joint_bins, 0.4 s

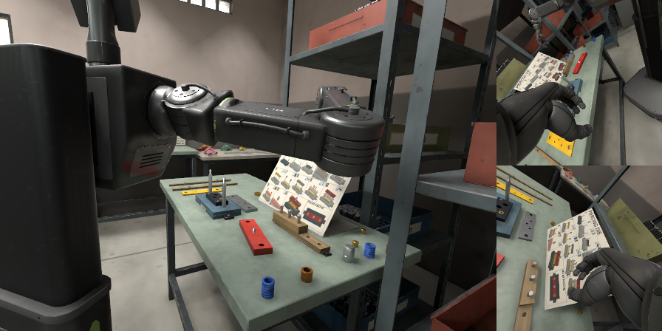R joints 125 106 -107 116 88 -71 2, 398 -459 265, 0 1 -100, 99 16 0, 21, tips 13 23 103, 19 56 104, 5 57 104, -8 33 55, -18 33 49. L joints 111 74 -112 109 129 -68 -69, 421 260 230, 3 -1 -100, 8 100 -1, 28, tips 13 -19 104, 21 -59 106, 5 -60 106, -8 -34 56, -18 -33 50. Torso joints 751. Base. Camera -387 -474 372, 94 29 -18, 30 -95 4

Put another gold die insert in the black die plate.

114 129 116 85 113 157 130 89 127 123 129 129 131 129 128 130 129 128 128 129 128 128 128 128 128 128 128 128 128 128 90 128 128 128 128 128 128 128 128 128 128 128 128 128 128 128 128 128 128 128
